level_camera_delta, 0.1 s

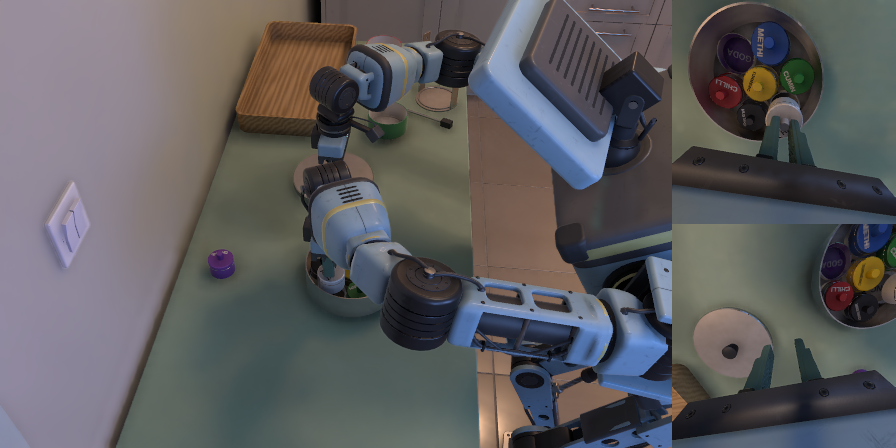R -7 917 1043, 0 100 -1, -17 -1 -99, 30. L -17 958 831, 0 100 0, -16 0 -99, 13. Base. Camera 1049, 0 71 70, 100 1 0

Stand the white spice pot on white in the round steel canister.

R500500500 L500521500500500500495
